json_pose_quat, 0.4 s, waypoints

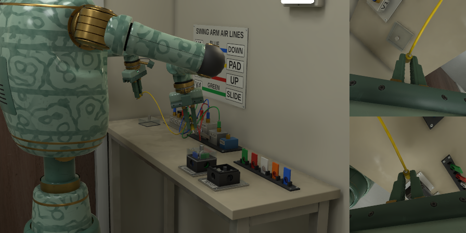R 433 -108 120, 18 -9 -98, 82 -53 20, 11. L 487 397 146, 23 8 -97, -88 -42 -24, 11. Base. Camera -466 -1481 507, 51 84 -21, 86 -52 1
{"right": {"position": [0.433, -0.108, 0.120], "rotation": [0.084, 0.874, 0.476, 0.057], "gripper": 0.011}, "left": {"position": [0.487, 0.397, 0.146], "rotation": [0.095, -0.838, 0.532, -0.078], "gripper": 0.011}, "base": [0.000, 0.000, 0.000]}

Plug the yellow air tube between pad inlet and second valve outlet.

{"right": {"position": [0.519, -0.093, 0.122], "rotation": [-0.010, 0.903, 0.347, 0.253], "gripper": 0.000}, "left": {"position": [0.561, 0.352, 0.167], "rotation": [-0.009, -0.889, 0.376, -0.263], "gripper": 0.000}}
